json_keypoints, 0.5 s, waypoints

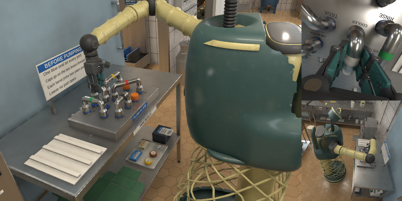R 662 -87 159, -1 0 -100, 18 98 -1, 27. Base. Camera 51 925 750, 27 -81 -51, -96 -28 -6
{"arm": {"points": [663.7, -86.0, 279.2, 658.3, -109.7, 159.4, 666.7, -63.4, 159.1]}, "base": [0.0, 0.0, 0.000]}

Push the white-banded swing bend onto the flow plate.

{"arm": {"points": [667.1, -79.3, 263.2, 663.1, -97.4, 143.3, 669.6, -62.0, 143.1]}}
